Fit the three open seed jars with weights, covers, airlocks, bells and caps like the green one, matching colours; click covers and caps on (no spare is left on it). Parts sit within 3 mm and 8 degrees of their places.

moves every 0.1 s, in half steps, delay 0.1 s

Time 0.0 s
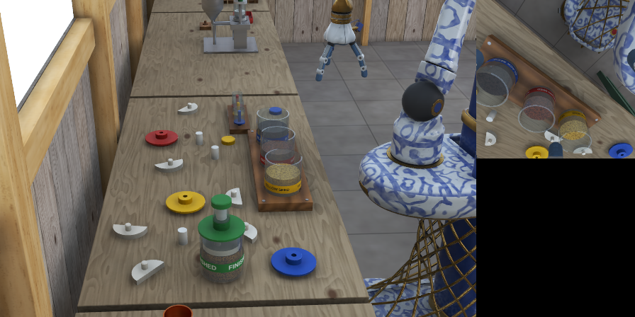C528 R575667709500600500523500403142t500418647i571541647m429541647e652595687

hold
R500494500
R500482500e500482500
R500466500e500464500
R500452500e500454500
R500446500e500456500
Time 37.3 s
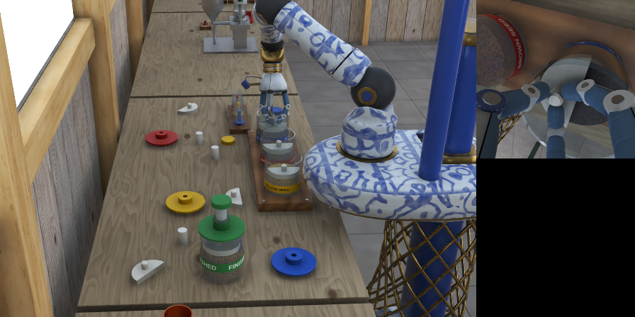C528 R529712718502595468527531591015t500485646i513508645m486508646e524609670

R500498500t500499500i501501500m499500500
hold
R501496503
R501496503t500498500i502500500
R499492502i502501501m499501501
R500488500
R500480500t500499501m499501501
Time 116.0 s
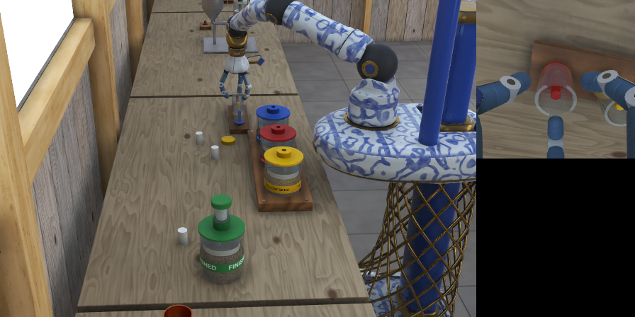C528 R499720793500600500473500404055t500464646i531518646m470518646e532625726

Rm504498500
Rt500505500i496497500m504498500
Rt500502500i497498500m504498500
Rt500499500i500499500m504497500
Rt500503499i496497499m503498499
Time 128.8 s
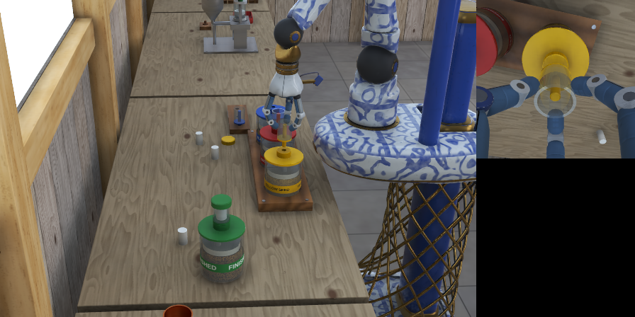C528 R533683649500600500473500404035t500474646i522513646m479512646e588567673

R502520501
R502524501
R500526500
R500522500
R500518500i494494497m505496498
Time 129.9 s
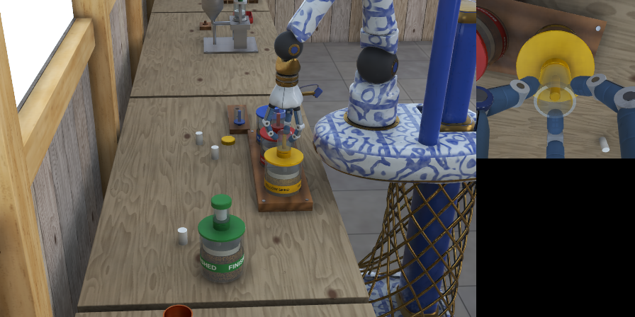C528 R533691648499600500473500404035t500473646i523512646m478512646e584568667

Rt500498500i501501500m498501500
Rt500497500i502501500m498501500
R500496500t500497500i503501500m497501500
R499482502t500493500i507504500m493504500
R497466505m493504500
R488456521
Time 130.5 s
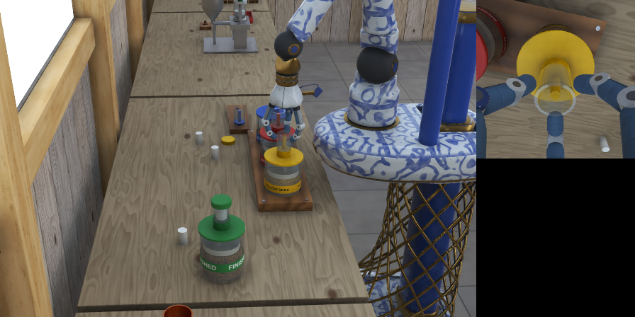C528 R533689649500600500473500404048t500467647i528515647m473515646e586567670

R477452542
R460462572i501501500
R448478597
R441494614
R443506623e453510469
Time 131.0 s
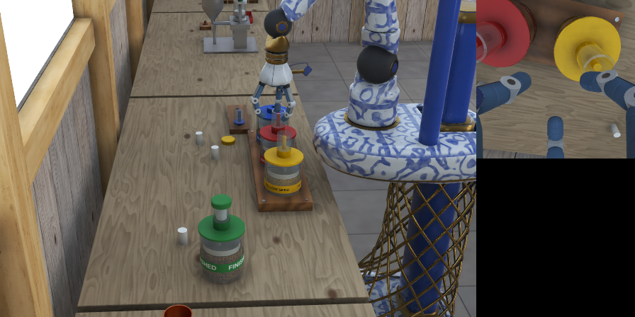C528 R525680663500600499473499404055t500464647i531518647m469517646e588567676

R445516627
R448522629
R454528631
R459532634
R465536633503500499500
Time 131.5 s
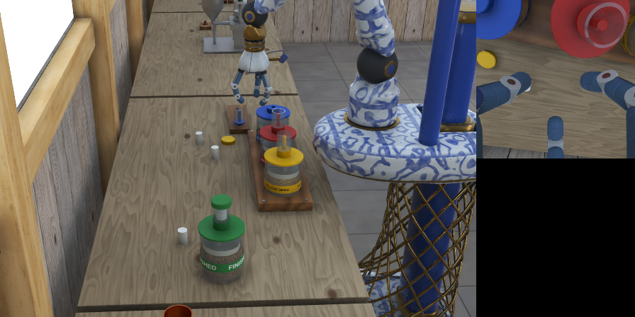C528 R510685700500600499473499404055t500464647i531518647m469517646e564574670

R469542633
R473546631e412550550
R479550630e420556560
R483556628e430560573
R486560623e441562578
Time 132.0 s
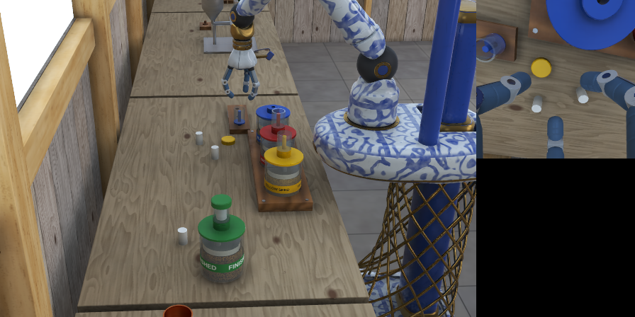C528 R504695732501600499473500404055t500464647i531518647m469518646e545584681

R491560604e454560573
R495560580e465554563
R497552551e477540542
R498542528
R499524512
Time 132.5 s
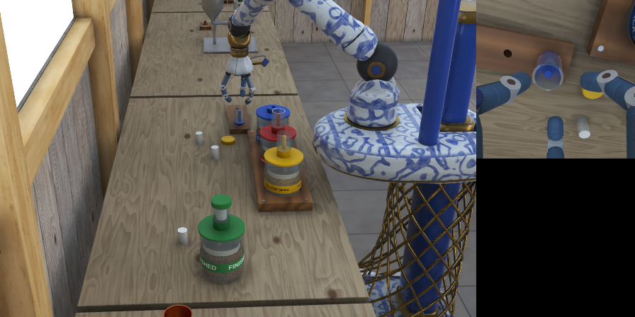C528 R502711757501600500473500404055t500464647i531518647m469517646e533601700

hold
hold
hold
R498514499
R498528499
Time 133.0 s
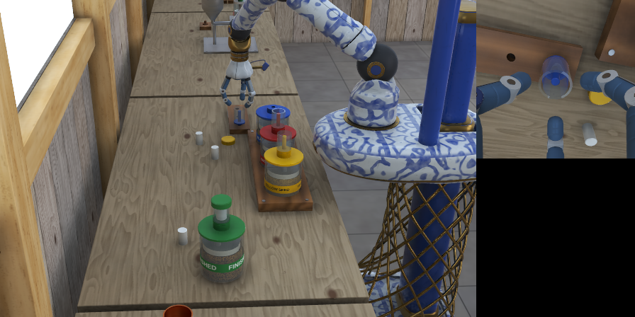C528 R502713758500600500473500404055t500464647i531518647m469518646e532602701

R500536500
R500536500
R500522500
hold
R500500500
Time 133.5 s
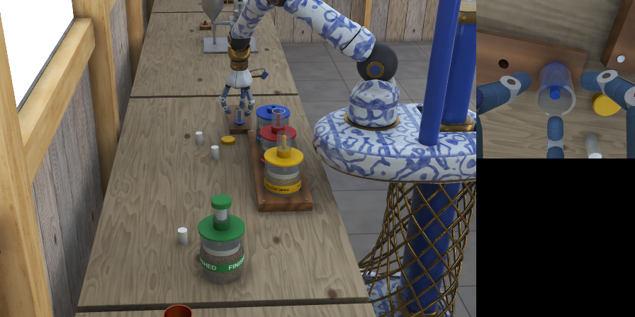C528 R502720758500600500473500404055t500464647i531518647m469518646e530605703

hold
Rt500503500i498499500m502499500
R500500500t500508500i493496500m507496500
R500502500t500502499i497498499m503499499
Rt500510497i487493496m513493496
Rt500503500i497499500m502499500
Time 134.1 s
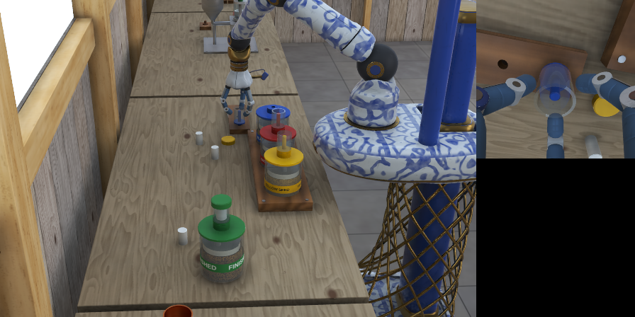C528 R502721758500600500473500404045t500469646i527515646m473515646e530605703

Ri498499501m502499501
Rt500500501i499499501m500500501
Rt500511496i485491494m514492494
Rt500520491i475485486m524486487
R500492500t500518492i477487487m522487488
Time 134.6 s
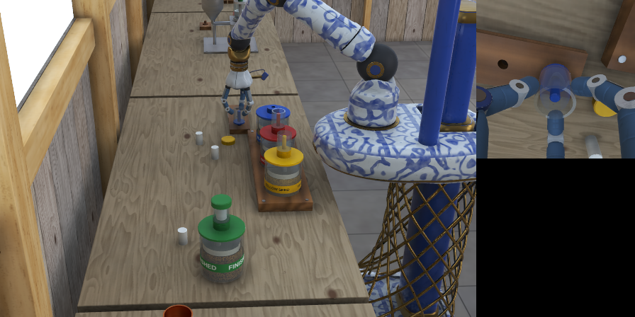C528 R502721758500600500473500404035t500474646i521513646m478512645e530606703

R500484500t500515494i481488490m519489491
R500472500t500514495i483489492m517491493
R501458498t500513495i484490492m516492493
R504436493t500512495m515492493e518466476
R512418486t500511496i485491493m514492494e527454467
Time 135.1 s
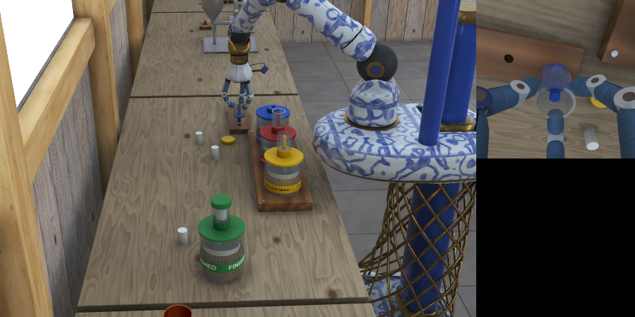C528 R502713758500600500473500404034t500474646i521512645m479512645e532602702

R524406471i486492494m513493494e542438458
R538402453t500510496i487492494m512493495e559428450
R550406435e574424443
R560418424m511494495
R565436416t500510497i488492495
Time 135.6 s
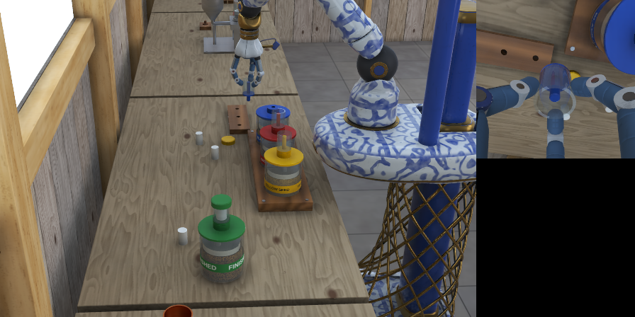C528 R511689746499600501473500404034t500474646i521512646m479512645e546585689

R569452414
R564472422
R553490434t500509497i488493495m510494496
R536504452i489493495
R522514471t500508497i489494496m509495497
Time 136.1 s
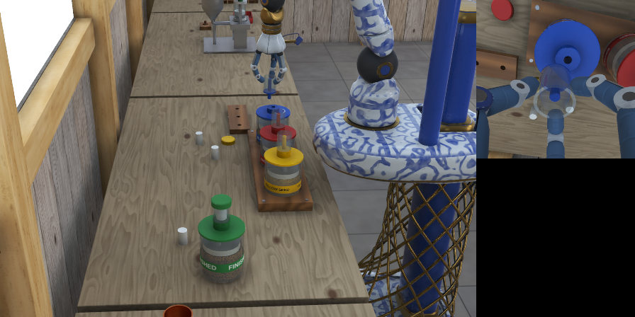C528 R527680726499600500473500404034t500474646i522512646m479512645e573570680

R509512487i490494496
Rm508495497
Rt500507497i491494496
hold
hold
R502506501499500502500
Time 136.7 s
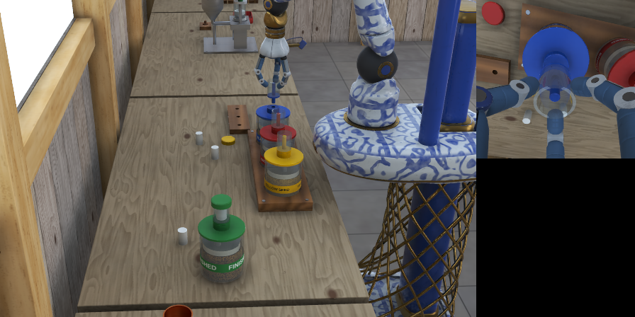C528 R529682723500600500473500404035t500474646i522513646m479512646e576569680

R503512499501500503500
R501516498501500503500t500508497i490493496m510495496
R500520500
R500526500
R500526500
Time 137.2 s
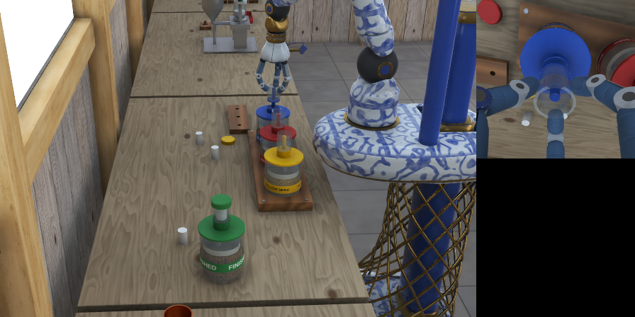C528 R529687723498600500473499404035t500474646i522512646m479512646e572570680

R500522500
R502518501
hold
R500502500
hold
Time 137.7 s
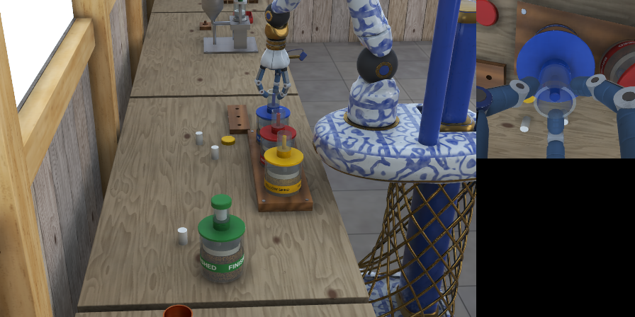C528 R529691723498600500473500404035t500474646i522512646m479512646e569571680

hold
R500502500t500504499i495497498m505497498
R500504500t500500499i499500500m501500500
Rt500499500i501500500m499500500
Rt500498500i501501500m498501500
R500500500t500498500i502501500m498501500
R500494500t500497500i502501500m498502500
R500480500t500493500i507504500m493504500e514496493
